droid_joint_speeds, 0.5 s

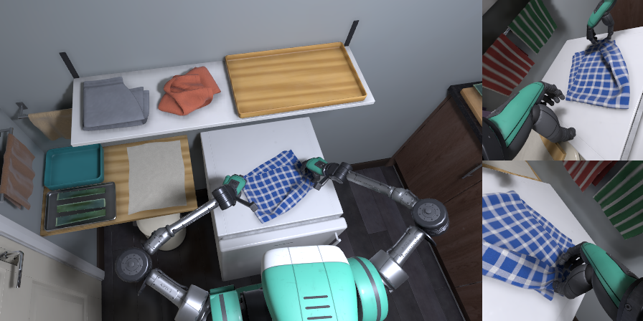R joints -39 126 28 107 93 -24 21, 545 -246 63, 1 1 -100, 90 43 1, 36, tips 15 22 124, 21 72 125, 4 72 125, -12 72 122, -28 74 110. L joints 114 54 -98 121 77 -59 39, 479 84 157, 1 0 -100, -84 54 -1, 65, tips 15 -7 124, 21 -86 125, 4 -87 125, -12 -87 122, -28 -89 109. Torso joints 231. Base. Camera 3 213 1360, 45 -13 -88, -19 -98 4

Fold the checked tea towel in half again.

[0.00, 0.05, 0.25, -0.10, 0.39, -0.24, -0.39, 0.63, 0.000, 0.000, 0.000, 0.000, 0.000, 0.000, 0.000, 0.000, 0.000, 0.000, 0.000, 0.000, 0.000, 0.000, 0.000, 0.00, 0.00, 0.00, 0.00, 0.00, 0.00, 0.00, 0.32, 0.000, 0.000, 0.000, 0.000, 0.000, 0.000, 0.000, 0.000, 0.000, 0.000, 0.000, 0.000, 0.000, 0.000, 0.000, 0.000, 0.000, 0.000, 0.000]
